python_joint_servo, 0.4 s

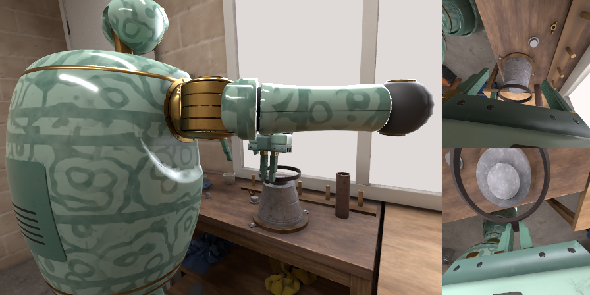R joints 90 67 -78 139 -121 120 36, 312 -253 163, -18 1 -98, -7 -100 0, 13. L joints 124 0 -113 90 147 -60 157, 420 -121 197, -14 -35 -93, 93 -37 0, 110. Torso joints 276. Base. Camera -249 -481 371, 81 55 -19, 55 -83 -7
right.servo_j([1.577, 1.175, -1.364, 2.427, -2.115, 2.094, 0.624])
right.gripper.move(0.013)
left.servo_j([2.164, 0.008, -1.973, 1.567, 2.562, -1.044, 2.734])
left.gripper.move(0.110)
torso.move(0.276)
base.move(0.000, 0.000, 0.000)

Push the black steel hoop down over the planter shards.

right.servo_j([1.564, 1.170, -1.365, 2.429, -2.122, 2.080, 0.638])
right.gripper.move(0.000)
left.servo_j([2.173, -0.036, -2.000, 1.583, 2.504, -0.905, 2.840])
